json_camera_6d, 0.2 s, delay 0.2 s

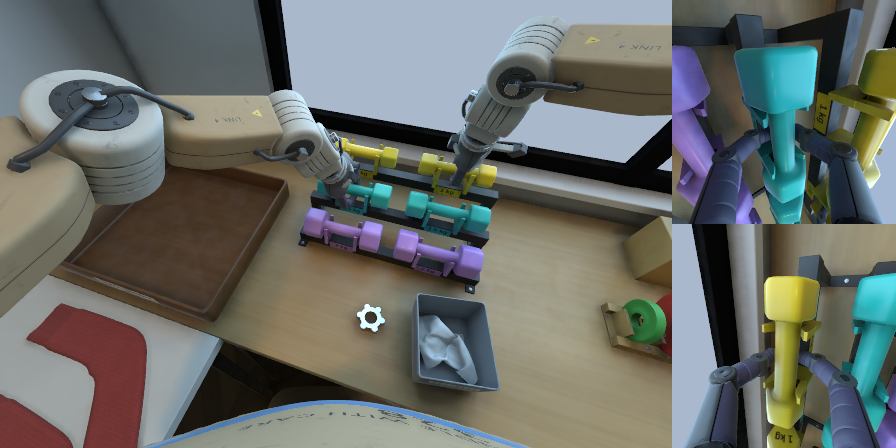R 269 -123 626, 16 19 97, -28 95 -14, 16, tips 0 -14 145, 0 19 146. L 44 -81 661, 34 15 93, 26 -96 6, 14, tips 0 14 146, 0 -16 145. Base. Head 0 52. Camera 597, 0 -61 -79
{"right": {"position": [0.269, -0.123, 0.626], "rotation": [0.948, 0.245, -0.202, -0.275, 0.951, -0.139], "gripper": 0.016, "thumb": [0.000, -0.014, 0.145], "index": [0.000, 0.019, 0.146]}, "left": {"position": [0.044, -0.081, 0.661], "rotation": [-0.901, -0.226, 0.370, 0.265, -0.963, 0.058], "gripper": 0.014, "thumb": [0.000, 0.014, 0.146], "index": [0.000, -0.016, 0.145]}, "base": [0.000, 0.000, 0.000], "head": [0.000, 0.908]}

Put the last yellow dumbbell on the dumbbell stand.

{"right": {"position": [0.269, -0.121, 0.625], "rotation": [0.949, 0.245, -0.201, -0.275, 0.951, -0.140], "gripper": 0.025, "thumb": [0.000, -0.020, 0.145], "index": [0.000, 0.024, 0.146]}, "left": {"position": [0.044, -0.079, 0.660], "rotation": [-0.901, -0.227, 0.369, 0.265, -0.963, 0.056], "gripper": 0.023, "thumb": [0.000, 0.020, 0.146], "index": [0.000, -0.021, 0.146]}, "base": [0.000, 0.000, 0.000], "head": [0.000, 0.908]}
